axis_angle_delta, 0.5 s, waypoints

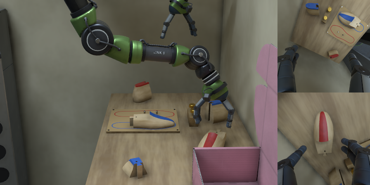R 608 -386 104, 0 0 -100, -67 74 0, 92, tips 0 -55 145, 12 53 147, -12 54 147. L 671 8 340, -1 0 -100, -100 0 1, 126, tips 0 75 145, 12 -74 147, -12 -74 147. Base. Camera -100 -1459 669, 35 87 -34, 93 -37 -2

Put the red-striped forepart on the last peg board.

right position: 0.0 0.2 -8.5; rotation: 0.99 0.09 -0.08 0.1; gripper: 9.9; thumb: 0.0 -0.4 0.0; index: 0.0 0.4 0.0; middle: 0.0 0.4 0.0
left position: 0.0 -0.2 0.0; rotation: 0.99 0.09 -0.14 0.1
base: 0.0 0.0 0.0
